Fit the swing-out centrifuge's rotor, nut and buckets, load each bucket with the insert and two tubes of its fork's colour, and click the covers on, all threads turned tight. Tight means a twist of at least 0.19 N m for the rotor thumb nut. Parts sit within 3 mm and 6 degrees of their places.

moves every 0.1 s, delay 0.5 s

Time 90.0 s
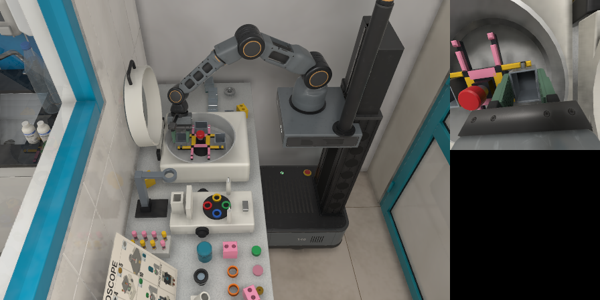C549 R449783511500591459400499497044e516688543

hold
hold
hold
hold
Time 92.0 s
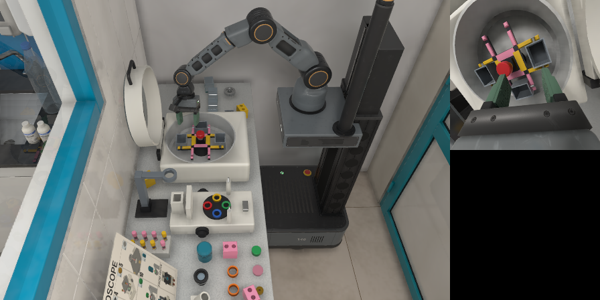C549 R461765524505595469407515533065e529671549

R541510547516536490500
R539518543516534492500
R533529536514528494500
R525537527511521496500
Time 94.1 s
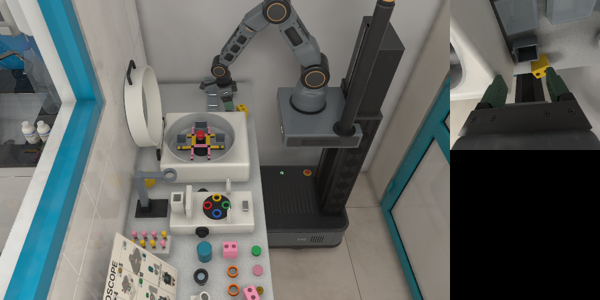C549 R499778564519598497497504600071e539662560

R502501499
hold
R499498500
R500490500
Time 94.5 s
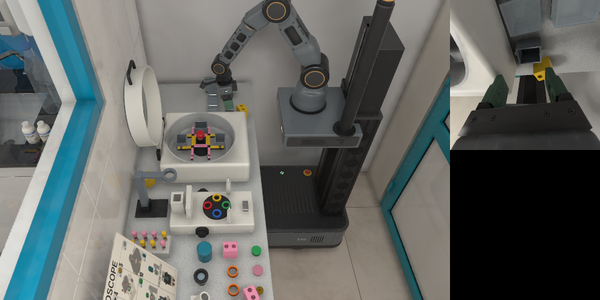C549 R498779565517598491497510599069e540662562

R500481500500499500497
R500470500497493501500
R500467501495484503485
R500479501492473506500
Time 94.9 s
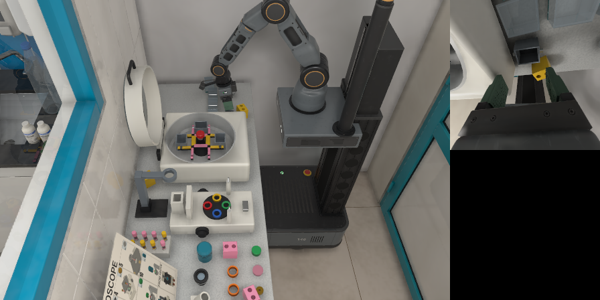C549 R498779565519598495497505600071e539662561

R500496500490463507500
R499509500490459508500
R500516500491458510500
R501521500491458511500
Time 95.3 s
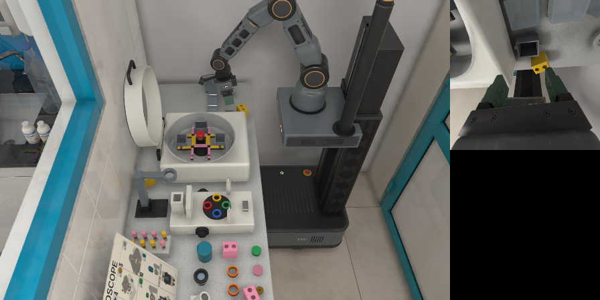C549 R498768564517598494485508599060e547658560

R500523500492458511500
R499525500494459511500
R500526499495462511500
R501527500496468510500
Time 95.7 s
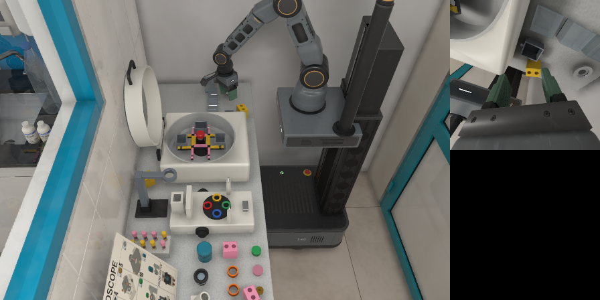C549 R498770564510599488434515573057e549657561

R501526500497476508500
R501522500498486504500
R500516500
R500508500
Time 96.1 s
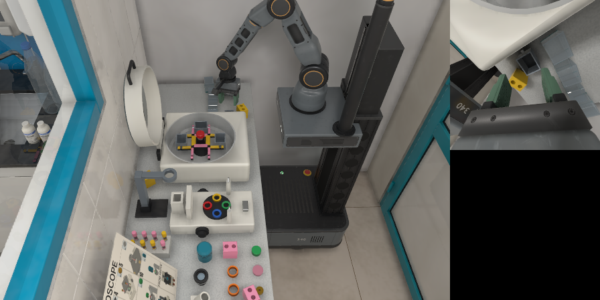C549 R498780564502598482403506522057e543661564

R500502500500500501500
hold
hold
R500504500500500499500
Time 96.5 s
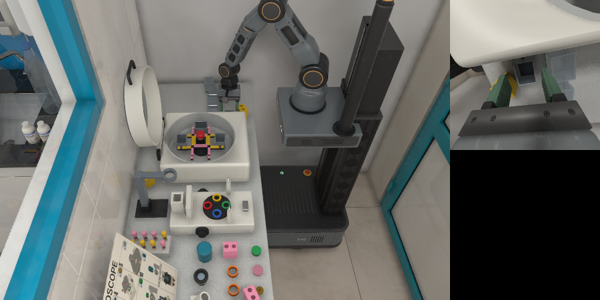C549 R498790564500598480400499499057e536666566

R501508500
R500509500500499499500
R500509500
R500510500
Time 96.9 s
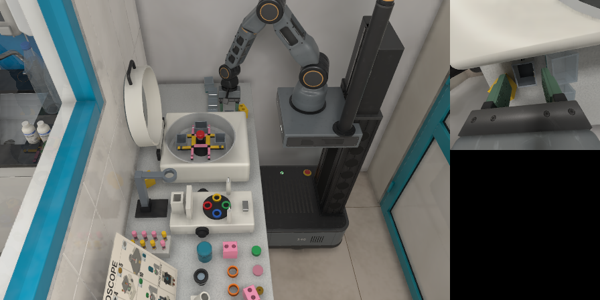C549 R498790564499598480400498499057e536666566

R500510500500500500476
R500509500
R500508500
R500505500
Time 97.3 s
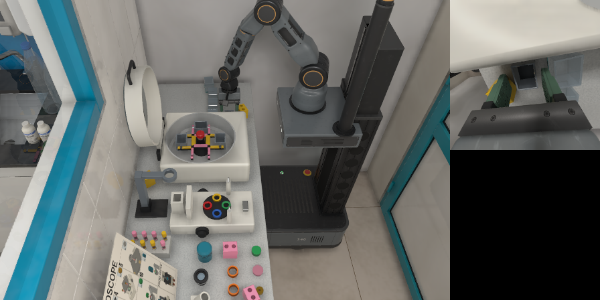C549 R498794564500598479400500498057e533668567

hold
hold
R500500500500500500490
R500500500500500500490
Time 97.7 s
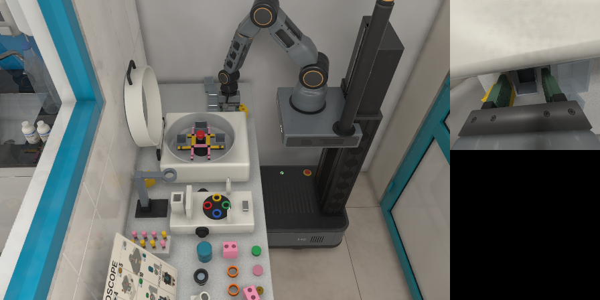C549 R498798564500598479400500498051e530671568

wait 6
R500490500
R500478500
R500463500
R500452500
R499443500
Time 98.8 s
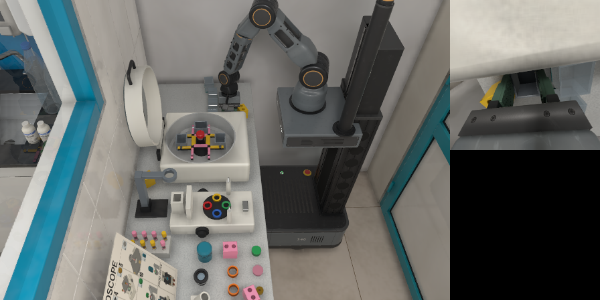C549 R498798564500598479400500498043e530671568

R500438500
R499434499
R498435496500502500500
R493441485501510499500
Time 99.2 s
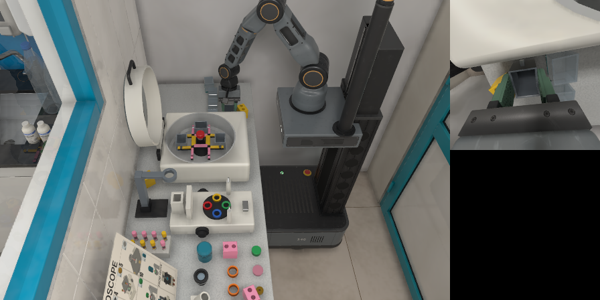C549 R498784564500598480400500498043e541662565

R487451471502518499500
R481472455503527499500
R478492445503534499500
R476508441502537499500
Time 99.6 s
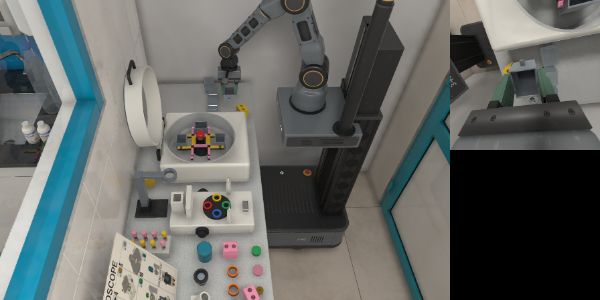C549 R498757564500598480400500499043e561652560

R476514440501537500500
R476517440500537501500
R476518441500538502500
R476519441500538503500
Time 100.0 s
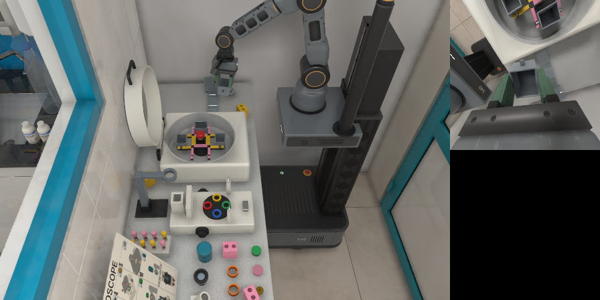C549 R491743547495599485406501535043e566651555

R477520441499537503500
R478524445498534503500
R481529452498530504500
R486533464498522503500
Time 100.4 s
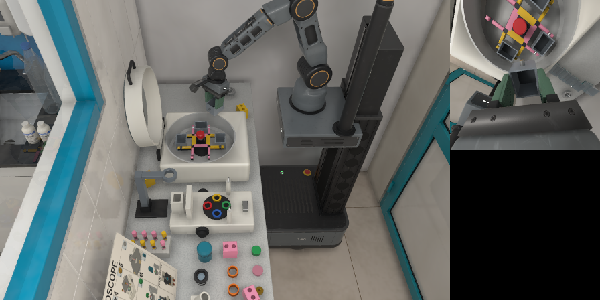C549 R481750522488599492438499579043e555655547

R491534477498514502500
R495528489499507501500
R498519497499503501500
R500510500
